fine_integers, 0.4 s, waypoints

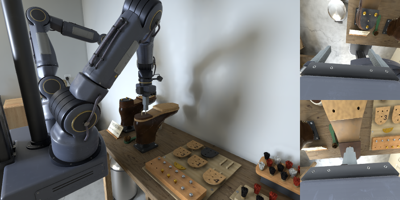R 425 -59 219, 0 0 -100, -1 -100 0, 0. L 363 258 341, 0 0 -100, 0 -100 0, 110. Base. Camera -43 -671 473, 61 75 -27, 78 -63 0
42543,-5882,21874,-31406,143,6,0,36346,25800,34061,31406,3,-27,11000,0,0,0

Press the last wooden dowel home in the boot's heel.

42594,-6223,23585,-31430,145,-10,4000,36360,25796,34039,31410,3,-37,11000,-19,-8,1
